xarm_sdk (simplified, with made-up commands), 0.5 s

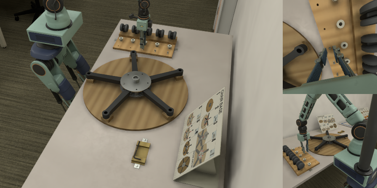R 486 160 48, 0 0 -100, -1 100 0, 26. Base. Camera 848 -1335 1116, -17 69 -70, 97 25 1
arm.set_servo_cartesian([485.9, 160.5, 47.6, -179.9, 0.0, -179.6])
arm.set_gripper_position(158)
base.move(0.0, 0.0, 0.0)

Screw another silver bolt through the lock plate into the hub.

arm.set_servo_cartesian([485.7, 160.3, 30.4, -179.9, 0.0, -179.6])
arm.set_gripper_position(109)
base.move(0.1, 0.0, 0.0)
